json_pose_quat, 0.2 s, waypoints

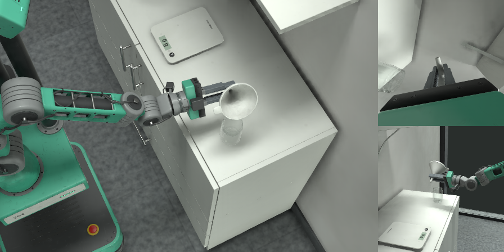R 196 682 200, 17 99 0, -55 9 83, 17. Camera 855 181 1648, -38 21 -90, 45 89 2
{"arm": {"position": [0.196, 0.682, 0.200], "rotation": [0.262, -0.150, 0.691, 0.657], "gripper": 0.017}}

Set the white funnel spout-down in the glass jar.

{"arm": {"position": [0.222, 0.676, 0.188], "rotation": [0.385, -0.244, 0.663, 0.594], "gripper": 0.000}}
